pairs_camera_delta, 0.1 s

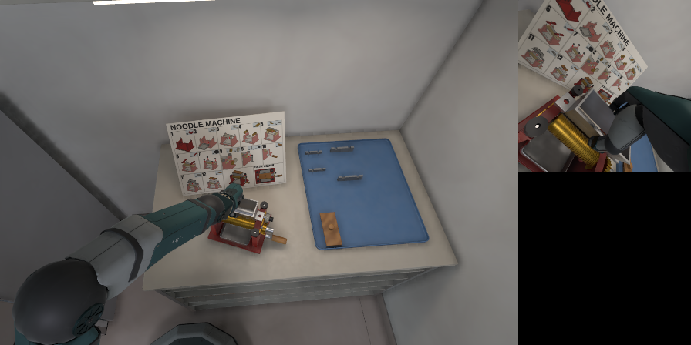R -70 112 916, 16 56 81, 29 -82 50, 25, tips 15 19 124, 15 73 125, 6 45 63. Base. Camera 1012, 0 -53 -85

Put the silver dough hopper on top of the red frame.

position x=+0 y=+2 z=+3 rotation rx=+0.0 ry=+0.1 rz=+0.0 grip=-15 thumb thumb_x=+1 thumb_y=+18 thumb_z=-4 index index_x=+2 index_y=-18 index_z=-4 middle middle_x=+0 middle_y=+0 middle_z=+0 | base forward=+0 left=+0 turn_left=+0.0
